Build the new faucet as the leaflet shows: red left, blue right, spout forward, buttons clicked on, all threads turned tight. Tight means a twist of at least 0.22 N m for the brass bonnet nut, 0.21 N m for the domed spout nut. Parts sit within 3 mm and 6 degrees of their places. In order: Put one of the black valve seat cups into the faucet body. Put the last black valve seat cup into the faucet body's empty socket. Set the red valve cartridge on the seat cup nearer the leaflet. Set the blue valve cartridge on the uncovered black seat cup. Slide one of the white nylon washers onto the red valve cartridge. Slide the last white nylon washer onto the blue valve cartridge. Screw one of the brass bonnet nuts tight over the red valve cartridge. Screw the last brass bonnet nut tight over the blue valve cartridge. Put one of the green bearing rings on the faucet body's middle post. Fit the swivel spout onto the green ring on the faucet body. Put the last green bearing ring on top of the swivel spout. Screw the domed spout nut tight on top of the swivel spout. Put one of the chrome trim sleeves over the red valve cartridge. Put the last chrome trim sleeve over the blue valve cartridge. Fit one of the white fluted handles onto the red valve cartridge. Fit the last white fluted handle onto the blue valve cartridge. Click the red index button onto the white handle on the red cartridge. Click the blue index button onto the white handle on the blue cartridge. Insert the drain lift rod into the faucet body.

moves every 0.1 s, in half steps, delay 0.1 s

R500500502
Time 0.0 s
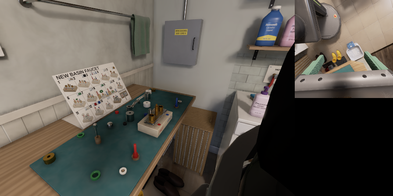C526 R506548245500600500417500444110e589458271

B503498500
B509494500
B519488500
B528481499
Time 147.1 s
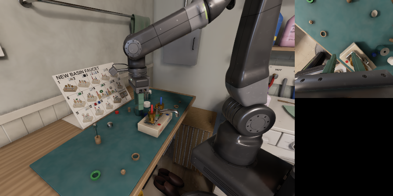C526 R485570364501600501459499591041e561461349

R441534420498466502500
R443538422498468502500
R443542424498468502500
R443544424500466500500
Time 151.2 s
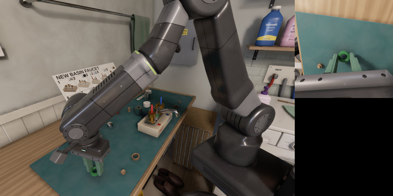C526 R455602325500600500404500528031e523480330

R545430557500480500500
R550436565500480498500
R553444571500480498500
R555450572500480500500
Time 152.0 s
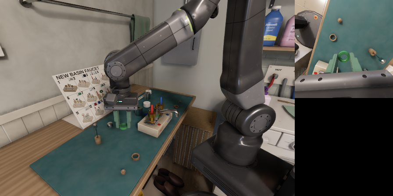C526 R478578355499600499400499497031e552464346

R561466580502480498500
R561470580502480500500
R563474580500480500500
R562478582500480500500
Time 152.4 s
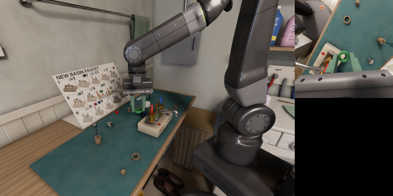C526 R491572373499600499402499482031e564460351

R562486584502480498500
R562494582502480498500
R559508576502480500500
R550522567502480500500
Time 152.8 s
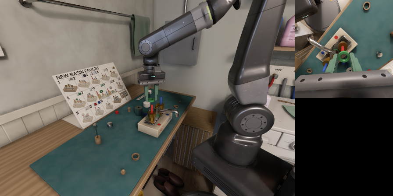C526 R505571390499600499406499467031e572459354

R532534545502482498500
R514536521502486498500
R505524507
R502508500500498502500
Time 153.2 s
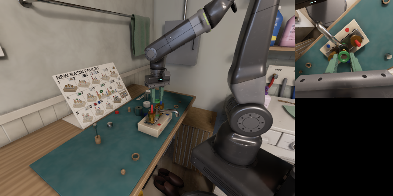C526 R509577396500600500409500458031e568460356

hold
R502498500500500500500
R500502500
R500512498
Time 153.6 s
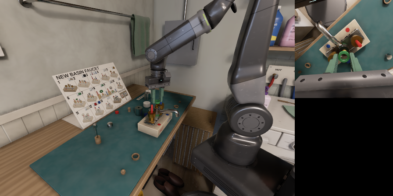C526 R509578396499600500410500457031e568460356

R500524498
R500524498
R502518500
R502514500500500500500
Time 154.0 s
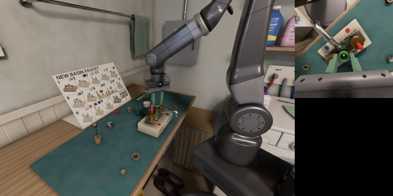C526 R509582396500600500410500457031e565460357

R502514500
hold
hold
hold
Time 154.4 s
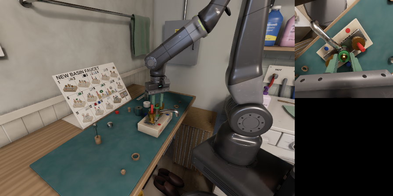C526 R509584396500600500410500457031e563461358

hold
hold
R500502498
hold
hold
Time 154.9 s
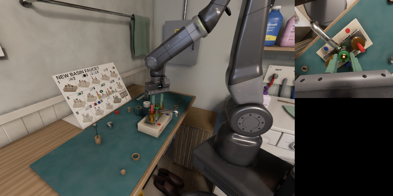C526 R509584396500600500410500457031e563461358

R502502500
hold
hold
R502502500500500500510
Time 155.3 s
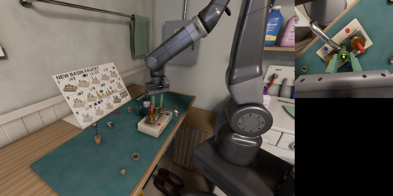C526 R509584396499600500410500457031e563461358

R502502500500500498508
hold
hold
hold
hold
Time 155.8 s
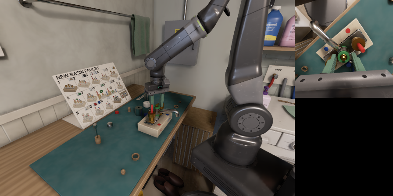C526 R509585396500600500410501457039e563461358

hold
hold
R500476498500498502500
R494456497500494502500
R468458497500482500500
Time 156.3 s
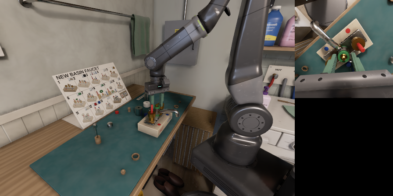C526 R509581396500600500410500456039e566460357

R434474498500470500500
R410494495500464500500
R402508495500464500500
R402518495500464500500
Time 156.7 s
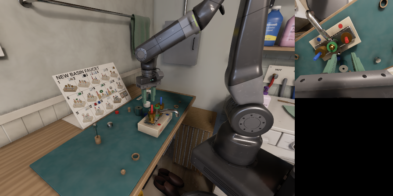C526 R493577395500600500422500437039e555463359

R402522495500464500500
R404526495500462500500
R406532495500462502500
R408538493500464502500
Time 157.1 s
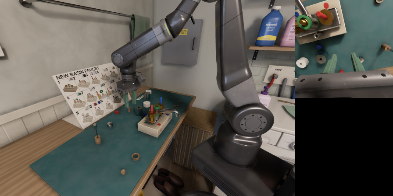C526 R472583394501600500443501418039e536471361

R412542494500464502500
R422546495500464502500
R434550496500464502500
R456546498500464500500
